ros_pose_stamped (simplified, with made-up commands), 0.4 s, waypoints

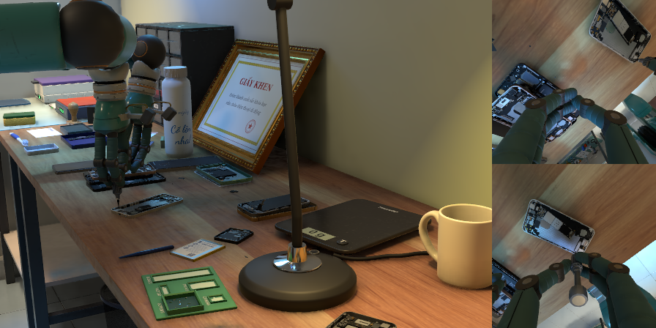R 490 -63 64, 0 0 -100, -64 -77 0, 4, tips 0 -11 144, 12 10 146, -12 11 146. L 552 70 52, -28 -13 -95, -70 -65 29, 0, tips 0 5 145, 12 -3 147, -12 -5 146. Base. Camera 172 -1256 391, 43 87 -25, 90 -45 -2
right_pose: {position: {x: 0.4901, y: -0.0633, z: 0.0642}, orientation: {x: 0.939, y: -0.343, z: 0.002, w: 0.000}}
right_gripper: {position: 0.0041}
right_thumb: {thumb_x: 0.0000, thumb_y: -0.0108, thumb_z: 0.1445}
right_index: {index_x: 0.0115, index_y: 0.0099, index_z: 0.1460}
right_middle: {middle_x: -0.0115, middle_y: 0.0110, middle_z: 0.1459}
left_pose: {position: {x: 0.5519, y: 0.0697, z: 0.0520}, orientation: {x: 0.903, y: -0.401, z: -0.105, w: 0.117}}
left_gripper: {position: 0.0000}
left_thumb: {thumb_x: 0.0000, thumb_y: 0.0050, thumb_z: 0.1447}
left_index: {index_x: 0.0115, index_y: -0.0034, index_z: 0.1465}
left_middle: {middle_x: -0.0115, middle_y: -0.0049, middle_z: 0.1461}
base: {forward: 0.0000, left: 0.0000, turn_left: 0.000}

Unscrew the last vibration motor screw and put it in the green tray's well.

right_pose: {position: {x: 0.4901, y: -0.0633, z: 0.0642}, orientation: {x: 0.939, y: -0.343, z: 0.001, w: 0.001}}
right_gripper: {position: 0.0000}
right_thumb: {thumb_x: 0.0000, thumb_y: 0.0098, thumb_z: 0.1338}
right_index: {index_x: 0.0115, index_y: -0.0060, index_z: 0.1383}
right_middle: {middle_x: -0.0115, middle_y: -0.0053, middle_z: 0.1387}
left_pose: {position: {x: 0.5520, y: 0.0696, z: 0.0520}, orientation: {x: 0.903, y: -0.401, z: -0.105, w: 0.117}}
left_thumb: {thumb_x: 0.0000, thumb_y: 0.0028, thumb_z: 0.1442}
left_index: {index_x: 0.0115, index_y: -0.0013, index_z: 0.1459}
left_middle: {middle_x: -0.0115, middle_y: -0.0038, middle_z: 0.1455}
base: {forward: 0.0002, left: 0.0000, turn_left: 0.000}
